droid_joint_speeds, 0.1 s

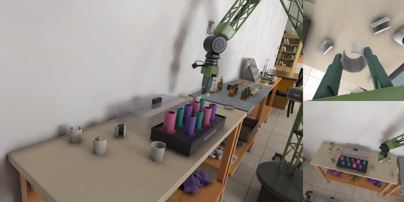R joints 8 44 105 1 31 3, 839 -112 107, 0 0 -100, -20 -98 -1, 44. Torso joints 654. Base. Camera 1486 744 332, -36 -89 -29, -93 34 11

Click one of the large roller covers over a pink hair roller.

[-0.25, 0.04, -0.42, -0.01, 0.39, 0.26, 0.68, 0.001, 0.000, 0.000, 0.00]
